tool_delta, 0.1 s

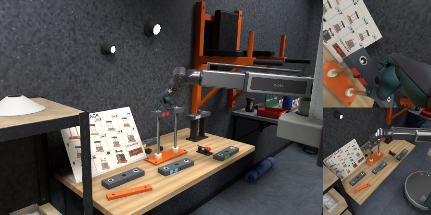R 31 320 1399, 19 95 23, -80 1 60, 49, tips 18 10 123, 25 75 123, 8 72 125, -8 29 64, -17 31 56. Base. Camera 586, 0 21 98, 100 -2 0

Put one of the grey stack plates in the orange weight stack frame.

R500499499500500500485t500534491i497478496m498478491r500500498l501500501
